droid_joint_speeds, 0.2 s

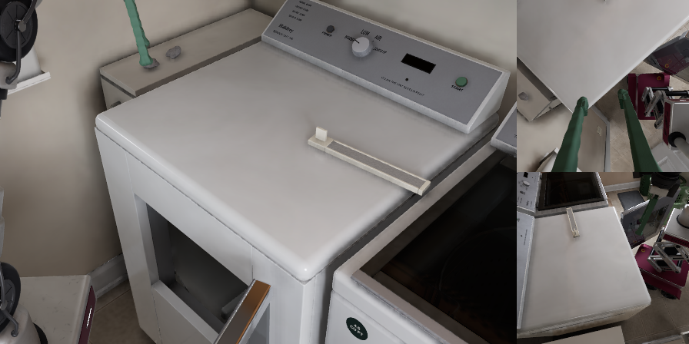R joints -70 26 -3 64 -4 84 58, 272 527 1215, 11 7 -99, 17 -98 -5, 60. Torso joints 171. Camera 450 -563 1763, 4 77 -63, 100 -6 0

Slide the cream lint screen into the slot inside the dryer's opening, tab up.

[0.31, -0.03, 0.00, 0.33, -0.12, -0.60, -0.64, 0.38, 0.000]
